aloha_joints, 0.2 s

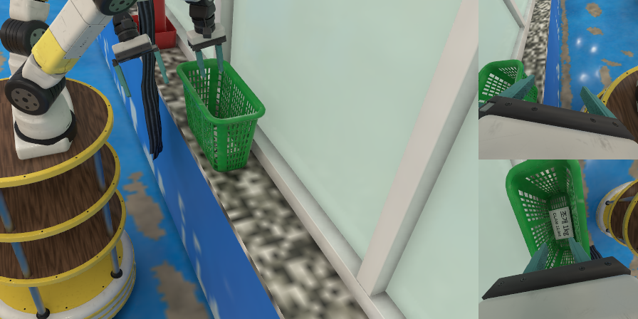R joints 33 31 57 103 135 -60 131, 609 -111 1038, 17 0 -98, -98 0 -17, 51. L joints 36 20 74 140 27 9 80, 384 -152 1040, 13 -68 -73, -94 16 -31, 110. Camera 126 -1339 1758, 34 69 -64, 92 -40 6
[0.633, 0.353, 1.291, 2.447, 0.463, 0.160, 1.390, 1.00, 0.573, 0.548, 0.999, 1.796, 2.356, -1.048, 2.294, 0.46]

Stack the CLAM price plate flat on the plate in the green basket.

[0.630, 0.353, 1.289, 2.447, 0.462, 0.159, 1.391, 1.00, 0.606, 0.496, 1.021, 1.839, 2.367, -1.006, 2.298, 0.46]
